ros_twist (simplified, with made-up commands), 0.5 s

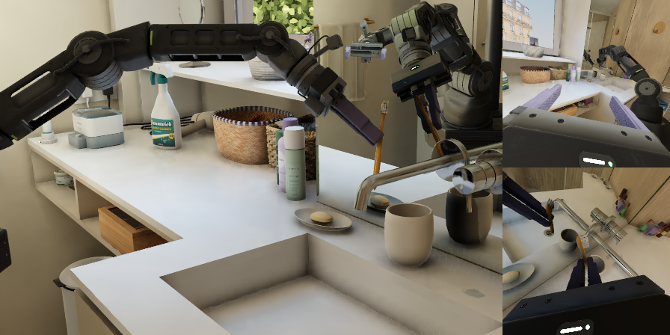R 211 -955 214, -16 -74 -65, -89 -18 43, 9. L 384 57 238, 2 -100 -7, -100 -1 -7, 110. Camera -971 -989 490, 94 21 -27, 21 -98 -4

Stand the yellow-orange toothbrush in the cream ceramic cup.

right_twist: {linear: {x: -0.058, y: -0.101, z: -0.100}, angular: {x: -0.10, y: -0.10, z: 0.19}}
right_gripper: {position: 0.000}
left_twist: {linear: {x: 0.000, y: 0.000, z: 0.000}, angular: {x: 0.00, y: 0.00, z: 0.00}}
left_gripper: {position: 0.110}
